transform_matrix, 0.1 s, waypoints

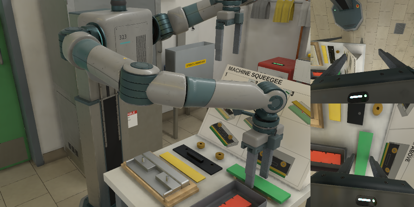R 746 -110 27, -1 0 -100, 20 98 0, 60. L 452 205 296, 0 0 -100, 0 100 0, 128. Base. Camera 1005 -836 579, -62 68 -39, 75 67 -2
right matrix: -0.980 0.198 -0.005 0.746 0.198 0.980 -0.002 -0.110 0.005 -0.003 -1.000 0.027; gripper: 0.060
left matrix: -1.000 -0.002 -0.001 0.452 -0.002 1.000 -0.001 0.205 0.001 -0.001 -1.000 0.296; gripper: 0.128
base: 0.000 0.000 0.000

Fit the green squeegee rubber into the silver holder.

right matrix: -0.977 0.211 0.001 0.747 0.211 0.977 0.004 -0.110 -0.001 0.004 -1.000 0.023
left matrix: -1.000 -0.002 0.000 0.452 -0.002 1.000 0.000 0.205 0.000 0.000 -1.000 0.295
